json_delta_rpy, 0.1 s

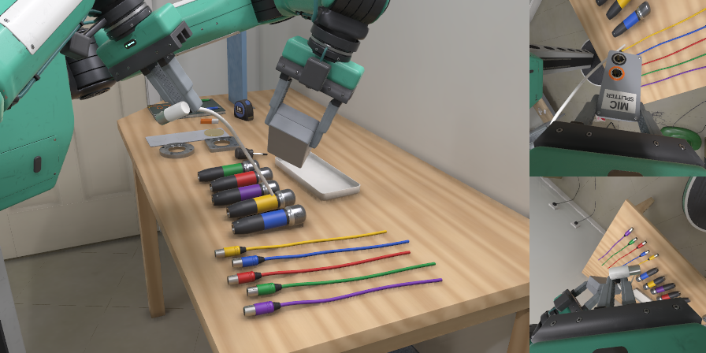R 453 108 346, 38 34 -86, -88 -14 -45, 12. L 552 231 294, -35 -12 -93, 91 20 -37, 64. Camera 893 -409 535, -48 78 -40, 85 52 0

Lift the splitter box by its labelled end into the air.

{"right": {"position": {"x": -4.8, "y": 4.4, "z": 10.3}, "rotation": {"roll": -1.7, "pitch": -1.9, "yaw": 3.3}, "grip": 0.00}, "left": {"position": {"x": -0.5, "y": -16.3, "z": 14.1}, "rotation": {"roll": -2.9, "pitch": 0.6, "yaw": 1.2}, "grip": 0.49}}
